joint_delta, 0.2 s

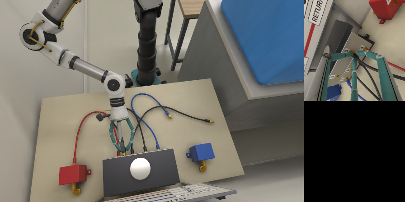R joints 17 63 -51 114 -6 -60 -93, 614 -401 981, 77 -25 -58, -56 18 -81, 17, tips 0 -11 198, 13 8 200, -15 9 200. Torso joints 506. Base. Camera 731 -354 1716, -35 21 -91, 42 90 5

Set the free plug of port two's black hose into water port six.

R407496513486294527620505t500497500i503502500m498502500 B500500500
